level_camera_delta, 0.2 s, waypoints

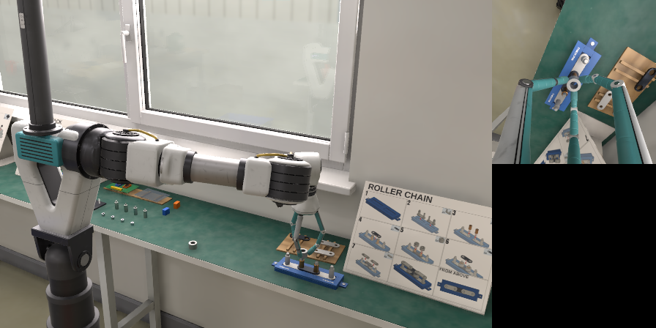R 186 815 1387, 0 100 0, 50 0 87, 24, tips 0 -19 199, 16 9 199, -16 9 199. Base. Camera 893, 0 35 94, 100 -1 0

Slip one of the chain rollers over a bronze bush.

R499505500500500500485t500510497i486492495m513492495 B500500500
